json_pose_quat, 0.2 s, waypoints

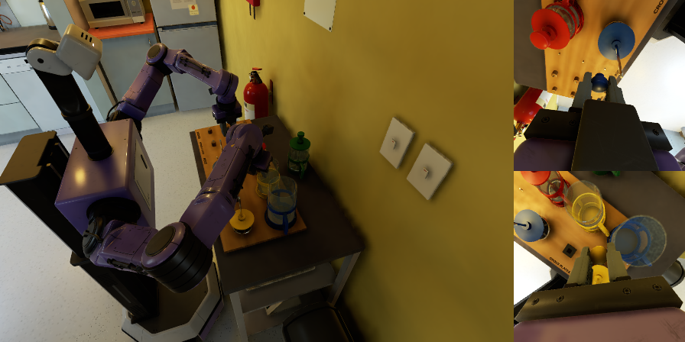R 492 -87 216, 28 30 -91, 73 -68 0, 26. L 439 156 223, -2 18 -98, -99 -17 -1, 26. Base. Camera 322 -675 818, 18 69 -70, 96 -29 -3
{"right": {"position": [0.492, -0.087, 0.216], "rotation": [0.083, -0.896, -0.391, -0.193], "gripper": 0.026}, "left": {"position": [0.439, 0.156, 0.223], "rotation": [0.062, -0.761, 0.642, 0.063], "gripper": 0.026}, "base": [0.000, 0.000, 0.000]}

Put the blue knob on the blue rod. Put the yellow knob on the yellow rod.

{"right": {"position": [0.442, -0.098, 0.206], "rotation": [0.101, -0.856, -0.475, -0.180], "gripper": 0.024}, "left": {"position": [0.414, 0.137, 0.227], "rotation": [0.055, -0.792, 0.604, 0.068], "gripper": 0.023}}
